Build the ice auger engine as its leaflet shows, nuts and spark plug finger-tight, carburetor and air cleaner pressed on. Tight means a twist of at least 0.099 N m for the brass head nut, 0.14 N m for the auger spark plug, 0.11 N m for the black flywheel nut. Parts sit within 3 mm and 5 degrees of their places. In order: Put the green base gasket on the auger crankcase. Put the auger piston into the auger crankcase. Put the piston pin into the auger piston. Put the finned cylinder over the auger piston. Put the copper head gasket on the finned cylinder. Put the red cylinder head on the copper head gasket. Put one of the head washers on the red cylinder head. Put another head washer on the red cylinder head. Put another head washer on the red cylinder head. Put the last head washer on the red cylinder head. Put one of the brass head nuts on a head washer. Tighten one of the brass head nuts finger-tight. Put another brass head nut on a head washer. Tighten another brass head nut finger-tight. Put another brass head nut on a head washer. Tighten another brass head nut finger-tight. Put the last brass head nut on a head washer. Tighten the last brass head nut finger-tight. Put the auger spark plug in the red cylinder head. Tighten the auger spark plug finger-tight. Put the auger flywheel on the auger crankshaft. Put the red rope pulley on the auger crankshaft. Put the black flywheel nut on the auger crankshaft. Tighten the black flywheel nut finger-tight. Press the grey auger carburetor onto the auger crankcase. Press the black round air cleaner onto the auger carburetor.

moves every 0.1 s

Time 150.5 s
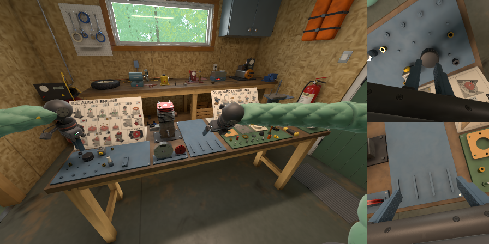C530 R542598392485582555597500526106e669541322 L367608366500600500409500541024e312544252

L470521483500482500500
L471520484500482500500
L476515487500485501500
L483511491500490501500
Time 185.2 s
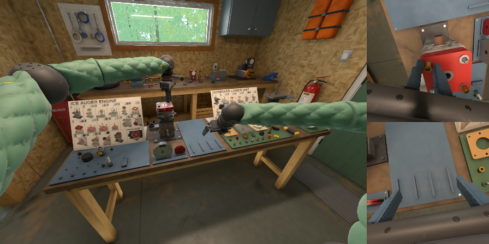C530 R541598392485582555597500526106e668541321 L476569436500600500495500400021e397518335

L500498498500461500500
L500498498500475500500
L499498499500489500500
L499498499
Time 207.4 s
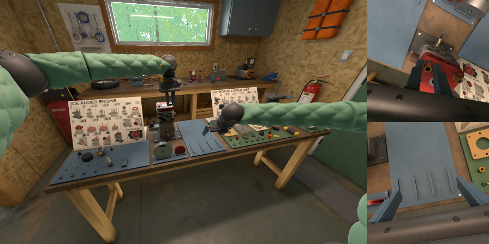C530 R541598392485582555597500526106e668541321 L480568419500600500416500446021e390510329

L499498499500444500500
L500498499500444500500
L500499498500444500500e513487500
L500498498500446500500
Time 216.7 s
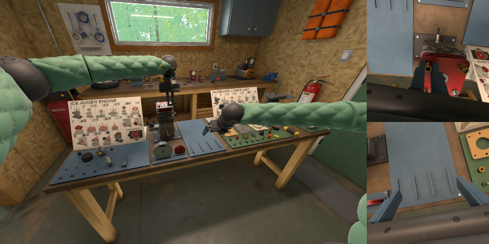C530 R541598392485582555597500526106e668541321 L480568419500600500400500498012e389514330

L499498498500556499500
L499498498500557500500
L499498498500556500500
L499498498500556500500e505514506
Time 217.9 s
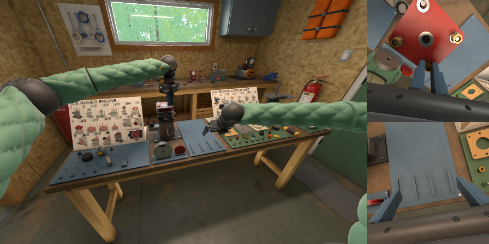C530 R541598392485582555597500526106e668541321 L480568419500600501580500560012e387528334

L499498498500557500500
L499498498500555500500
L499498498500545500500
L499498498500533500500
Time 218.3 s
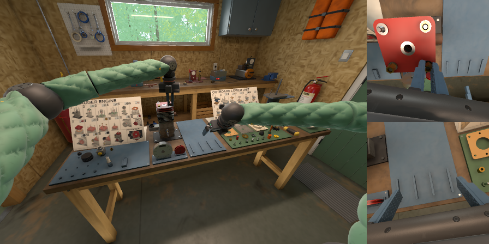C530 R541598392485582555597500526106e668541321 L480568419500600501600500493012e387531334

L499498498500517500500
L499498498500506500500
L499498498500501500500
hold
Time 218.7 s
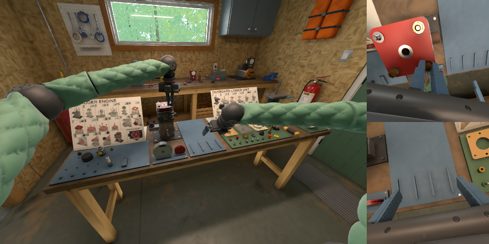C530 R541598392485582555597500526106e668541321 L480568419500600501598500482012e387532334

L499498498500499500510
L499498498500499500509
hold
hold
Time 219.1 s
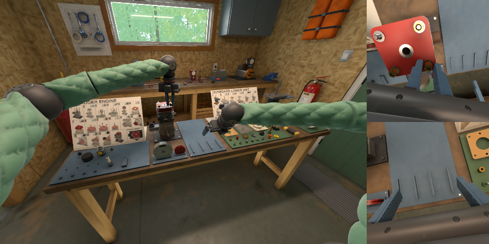C530 R541598392485582555597500526106e668541321 L480568419500600501598500482021e387532335

L500499499500496500500
L500499499500477500500e508496503
L499499499500456500500
L499497499500445500500
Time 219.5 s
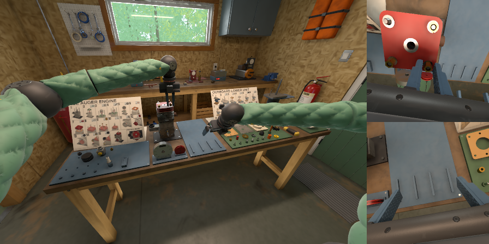C530 R541598392485582555597500526106e668541321 L480569419500600500597500526021e387529334

L499499498500443500500
L499498499500444500500
L499498499500444500500
L499498499500444500500
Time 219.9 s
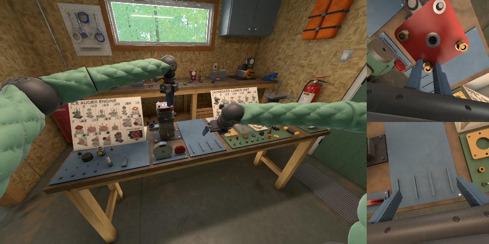C530 R541598392485582555597500526106e668541321 L480569420499600500545501589021e387527334

L500498498500444500500
L500498498500444500500e506493500
L499498498501443500500
L499498498501444500500
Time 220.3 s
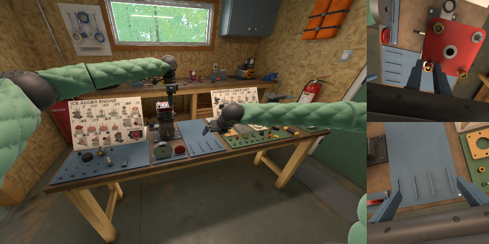C530 R541598392485582555597500526106e668541321 L480568419499600500465500594021e388522333

L499499499500443500500
L499499499500443500500
L499498499500443500500
L499498498500443500500e508491501
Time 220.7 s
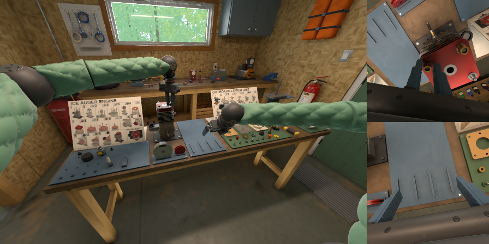C530 R541598392485582555597500526106e668541321 L480569419500600499407500536021e388519332

L500498498500443500500
L500497498500443500500
L500498499500443500500
L499499499500444500500
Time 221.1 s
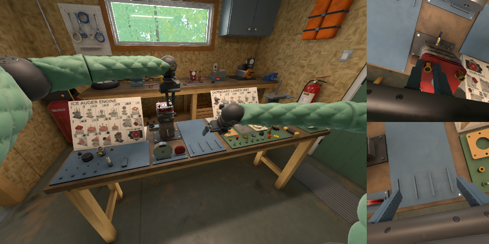C530 R541599392485582555597500526106e668541321 L480569419500600499406500465021e389514331

L499498499501443500500
L499498498500444500500e510488499
L499498498500443500500
L500498499500445500500
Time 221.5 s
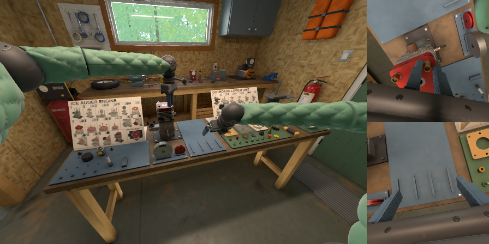C530 R541598392485582555597500526106e668541321 L480569419500600500474500403021e390507328

L500498499500446500500
L499498499500455500500
L499498498500466500500
L499498498500482500500
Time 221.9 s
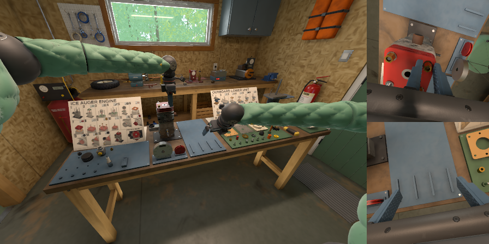C530 R541598392485582555597500526106e668541321 L480568419500600500533500405021e393501327

hold
L499499499
L499499499500500500485
hold
hold
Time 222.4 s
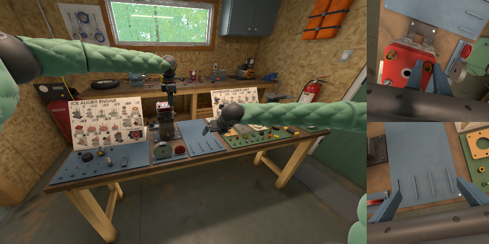C530 R541598392485582555597500526106e668541321 L480568419500600500534500406021e393501327

hold
hold
hold
hold
hold
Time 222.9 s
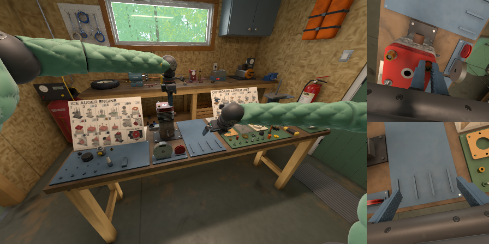C530 R541598392485582555597500526106e668541321 L480568420500600500534500406012e393501327

L499499498500504500500
L499499498500524500500
L499499498500545500500
L499499498500554500500
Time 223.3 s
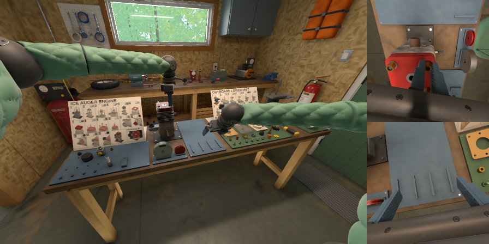C530 R541598392485582555597500526106e667541321 L480568419500600500492500400012e391504328

L499499498500557500500
L499499498500557500500
L499499498500558500500e503519509
L499499498500558500500
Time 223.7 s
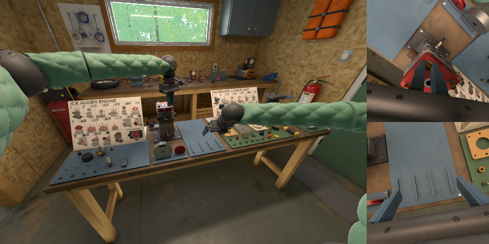C530 R541598392485582555597500526106e668541321 L480569419500600500420500440012e389511329

L499499498500557499500
L499499498500557500500
L499499498500557500500
L499499498500557500500
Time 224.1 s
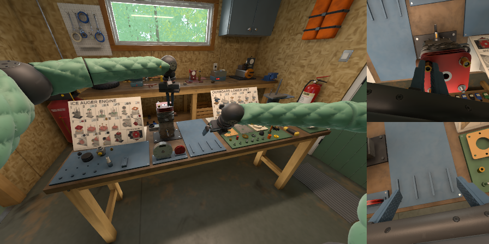C530 R541598392485582555597500526106e668541321 L480569419500600500402500518012e388517331

L499499498500556500500e505515507
L499499498500557500500
L499499498500556500500
L499499498500558500500
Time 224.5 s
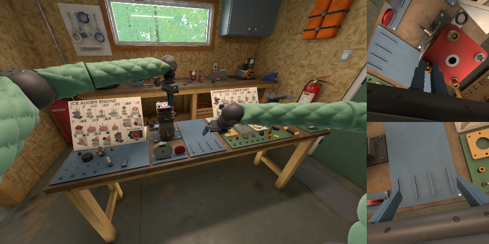C530 R541599392485582555597500526106e668541321 L480569419500600500439500579012e387521332

L499499498500558500500
L499499498500556500500
L499499498500556500500e506511505
L499499498500556500500
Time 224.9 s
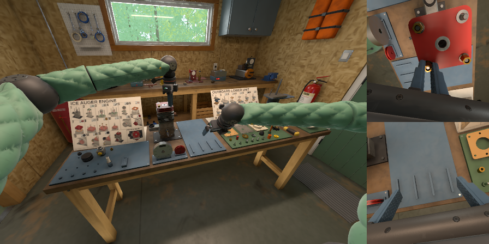C530 R541598392485582555597500526106e668541321 L480569419500600500518500598012e387525333

L499499498500557500500
L499499498500557500500
L499499498500557500500
L499499498500557500500
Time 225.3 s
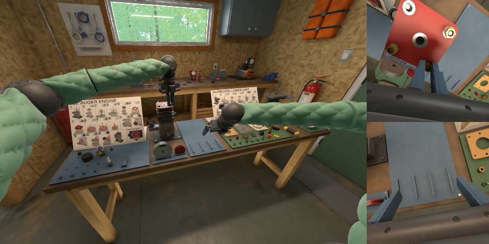C530 R541598392485582555597500526106e668541321 L480568419500600500590500543012e387529334

L499499498500554500500
L499499498500545500500
L499499498500533500500
L499499498500518500500
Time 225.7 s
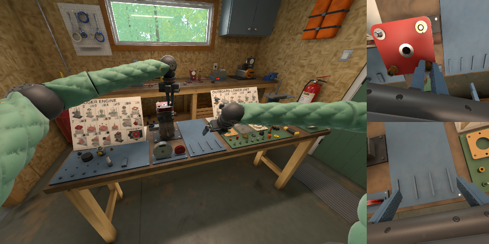C530 R541598392485582555597500526106e668541321 L480568419500600500599500485012e387532335

hold
hold
hold
L499499498500500500510
L499499498500500500509
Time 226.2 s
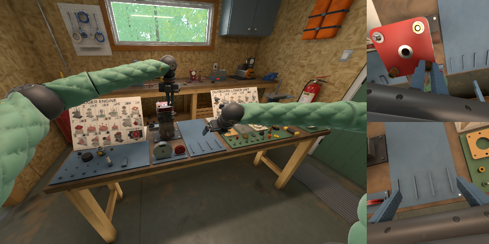C530 R541598392485582555597500526106e668541321 L480568419500600500598500482020e387532335

hold
L499498499
L499498499500487500500e507498503
L500498499500465500500
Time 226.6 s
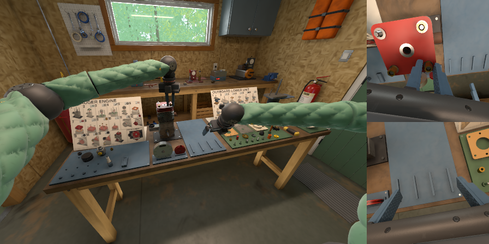C530 R541598392485582555597500526106e668541321 L480569419500600500600500496021e387532335

L500498499500449500500
L499499498500444500500
L499498498500444500500
L499498499500444500500
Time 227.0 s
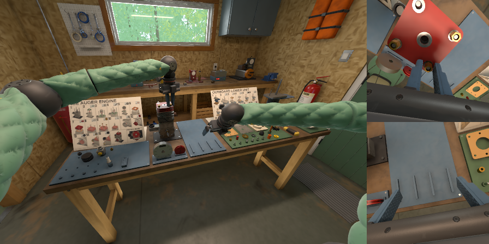C530 R541598392485582555597500526106e668541321 L480569419500600500578500563021e387529334

L499498499500444500500e506495501
L499498498500444500500
L499498498500444500500
L499499499500444500500
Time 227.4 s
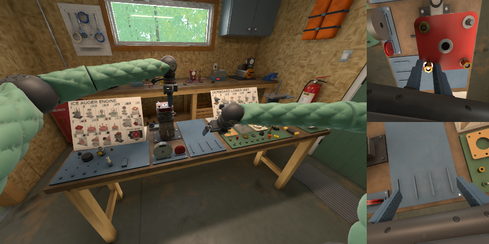C530 R541598392485582555597500526106e668541321 L480569419500600499496501600021e387525333

L499498499500443500500
L500498498501443500500e508493502
L500498498501443500500
L499498498500443500500
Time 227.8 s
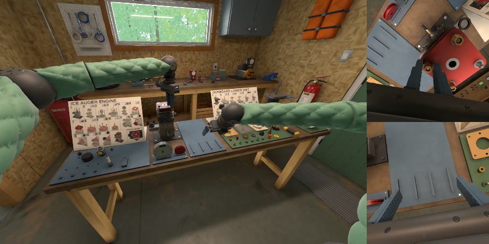C530 R541598392485582555597500526106e668541321 L480569419500600500423500564021e387521332

L499498499500444500500e509491501
L499498499500443500500
L500498498500444500500
L499498499500443500500
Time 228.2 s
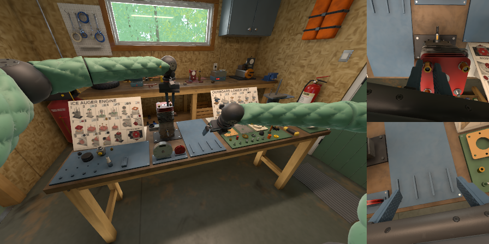C530 R541598392485582555597500526106e668541321 L480569419500600500401500486021e388516331

L499498499500443500500
L499499499500443500500
L500498498500445500500
L500498498500444500500e511489500
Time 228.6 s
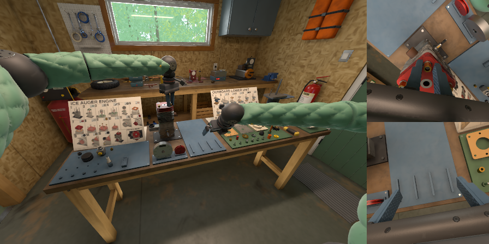C530 R541598392485582555597500526106e668541321 L480569419500600500445500416021e389511330

L500498499500443500500
L499498499500444500500
L499499498500450500500
L499498498500460500500
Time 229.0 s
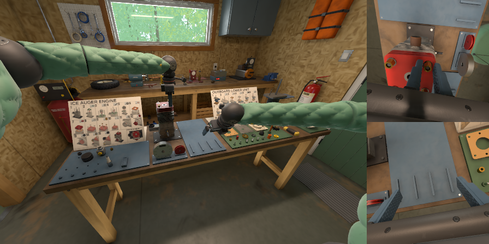C530 R541598392485582555597500526106e668541321 L480569419500600500519500402021e392504328

L500498499500475500500
L499498499
L499498499500498500500
hold
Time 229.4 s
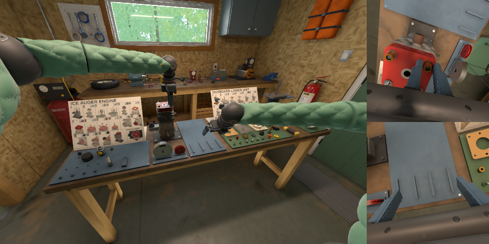C530 R541598392485582555597500526106e668541321 L480568420500600500534500406021e392502327

L499498498500500500485
hold
hold
hold
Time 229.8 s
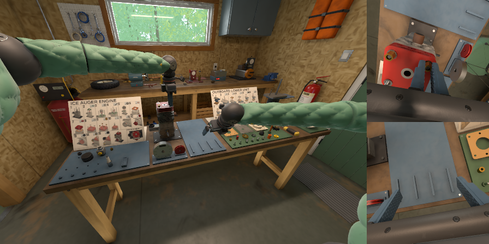C530 R541598392485582555597500526106e668541321 L480568419500600500534500406012e393502327

hold
hold
L500499498500513500500
L500499498500535500500
L500499498500550499500
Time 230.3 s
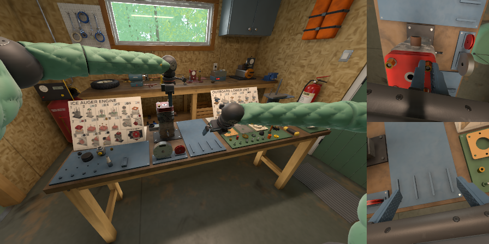C530 R541598392485582555597500526106e668541321 L480568419500600500512500401012e392504328

L500499498500556499500e501520509
L499499498500558499500
L500499498500558500500
L500499498500557500500
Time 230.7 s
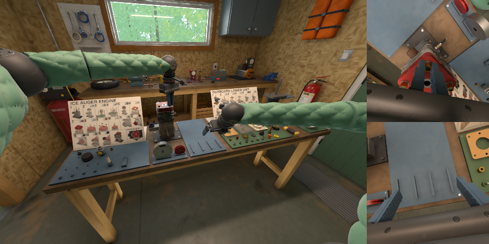C530 R541598392485582555597500526106e668541321 L480568419500600500427500432012e390510329

L500499498500556499500
L499499498500557499500
L499499498500557500500
L499499498500556500500
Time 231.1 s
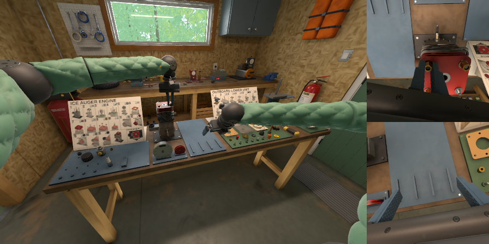C530 R541598392485582555597500526106e668541321 L480568419500600500400500509012e388516331

L499499498500556500500e505515507
L499499498500556500500
L499499498500557500500
L499499498500556500500
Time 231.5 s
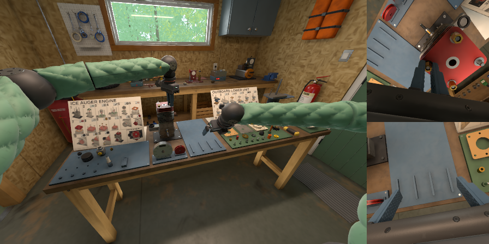C530 R541598392485582555597500526106e668541321 L480569420500600500432500573012e388521332

L498499498500557500500
L498499498500556500500
L498499498500557500500e506511506
L498499498500556500500
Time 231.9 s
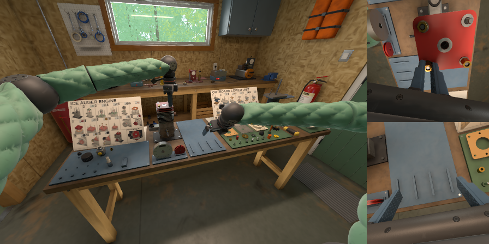C530 R541598392485582555597500526106e667541321 L480569419500600500519500598012e387525333

L498499498500557500500
L498499498500556500500
L499499498500555500500
L499499499500556500500
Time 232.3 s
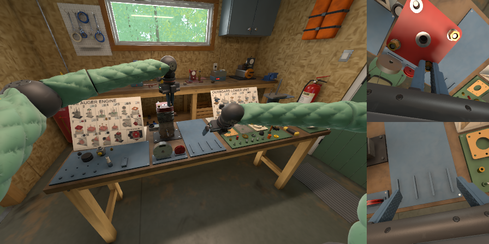C530 R541598392485582555597500526106e667541321 L480569419500600500585500552012e387529334

L499499499500557500500
L499499499500551500500
L499499499500543500500e507505504
L499499498500529500500
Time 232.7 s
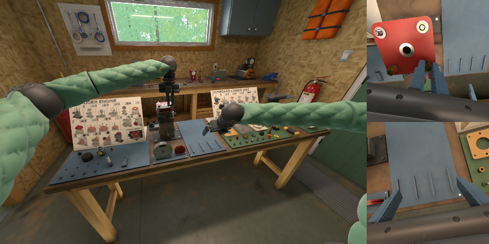C530 R541598392485582555597500526106e668541321 L480569420500600500600500491013e387532335

L499499498500514500500
hold
hold
L499499499500501500510
L499499499500501500508
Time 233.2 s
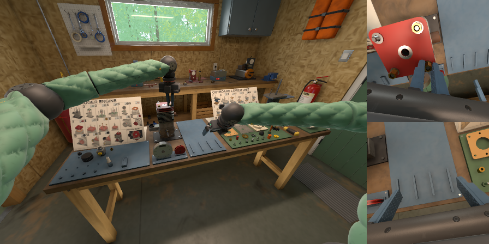C530 R541598392485582555597500526106e668541321 L480569420500600500598500480013e387531335

hold
hold
L499498498501496500500
L499497498501477500500
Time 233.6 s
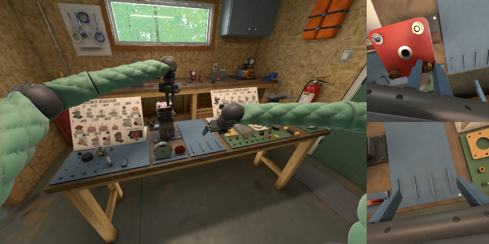C530 R541598392485582555597500526106e668541321 L480569419500600500598500482021e387531335

L499497498500456500500
L500497498500446500500
L500498499500444500500
L499498499500445500500
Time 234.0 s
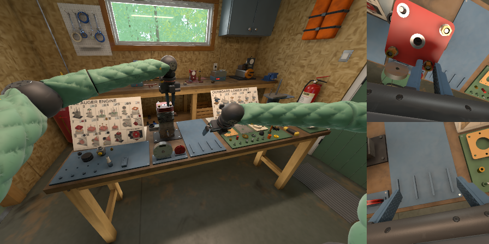C530 R541598392485582555597500526106e668541321 L480569420499600500586500552021e387529334

L499496498500448500500
L498488498500465500500
L497481498500485499500
L490477495500492499500
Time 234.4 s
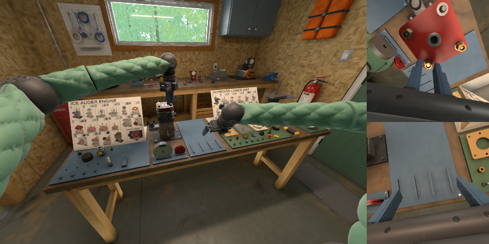C530 R541598392485582555597500526106e668541321 L480565419500600500549500587021e387526333

L481478492500489500500e493489494
L475485490500485500500
L474493489500482500500
L472500489500481500500
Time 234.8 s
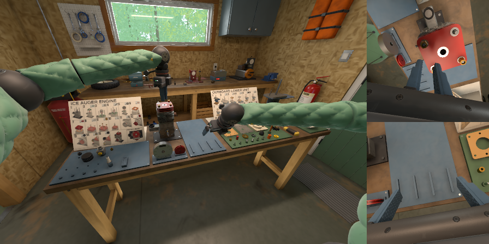C530 R541598392485582555597500526106e668541322 L471559416500600500529500596021e380521329

L471502489500481500503
L472505488500482500500
L472506488500482500500
L471508489500481500500
